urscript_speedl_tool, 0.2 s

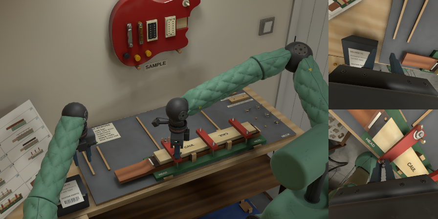R 39 1041 1193, 0 100 0, 7 0 100, 12. L -314 1016 1131, 0 100 0, 90 0 43, 38. Base. Camera 1150, -1 57 82, 100 1 0

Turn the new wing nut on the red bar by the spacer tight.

speedl(in_tool([0.000, 0.000, 0.000, 0.00, 0.00, 2.11]), a=5) # right
rq_move(255) # right
speedl(in_tool([0.000, 0.000, 0.000, 0.00, 0.00, 0.00]), a=5) # left
rq_move(167) # left
set_base([0.000, 0.000, 0.00])
